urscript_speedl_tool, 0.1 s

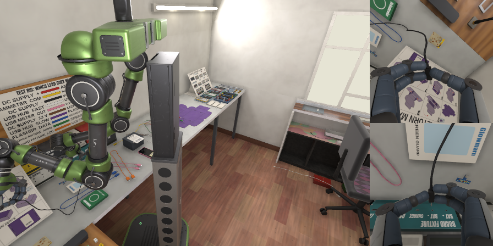R -671 875 961, -8 100 4, -46 0 -89, 6, tips 0 -12 128, 12 11 130, -12 11 131. L -669 690 525, 0 100 0, -5 0 -100, 5, tips 0 6 127, 12 -17 129, -12 -15 131. Base. Camera 1757, 1 50 86, 100 -2 0

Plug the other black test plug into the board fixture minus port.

speedl(in_tool([-0.067, 0.002, 0.056, 0.00, 0.00, 0.00]), a=5) # right
rq_move(255) # right
set_thumb([0.000, 0.000, 0.000]) # right
set_index([0.000, 0.000, 0.000]) # right
set_middle([0.000, 0.000, 0.000]) # right
speedl(in_tool([-0.027, -0.086, 0.000, 0.00, 0.00, 0.26]), a=5) # left
rq_move(255) # left
set_thumb([0.000, 0.000, 0.000]) # left
set_index([0.000, 0.000, 0.000]) # left
set_middle([0.000, 0.000, 0.000]) # left
set_base([0.000, 0.000, 0.00])
